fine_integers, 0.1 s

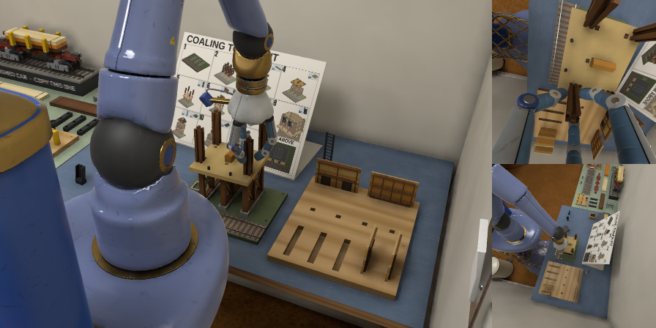R 413 -17 158, 1 2 -100, 96 -28 0, 23, tips 0 -20 146, 17 10 147, -16 10 147. Base. Camera -407 -372 733, 76 33 -56, 41 -91 1
41292,-1661,15844,-25034,-18809,-307,2322,0,-2049,14648,1687,954,14689,-1640,951,14670,0,0,0

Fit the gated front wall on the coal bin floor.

41292,-1660,15855,-25035,-18806,-309,3020,0,-2327,14647,2031,1170,14689,-1947,1134,14669,-1,0,0
